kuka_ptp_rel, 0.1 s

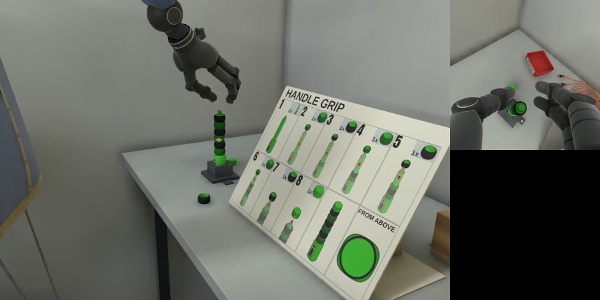R joints 129 4 -105 124 -50 -15 -119, 592 288 224, 48 45 -75, 82 -53 21, 34, tips 0 -29 177, 15 27 178, -15 27 178. Torso joints 547. Camera 521 -776 431, 7 94 -32, 100 -8 0

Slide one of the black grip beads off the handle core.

PTP_REL {A1 0.04, A2 0.03, A3 0.04, A4 0.19, A5 -0.07, A6 -0.05, A7 0.15}
GRIP(34.4)
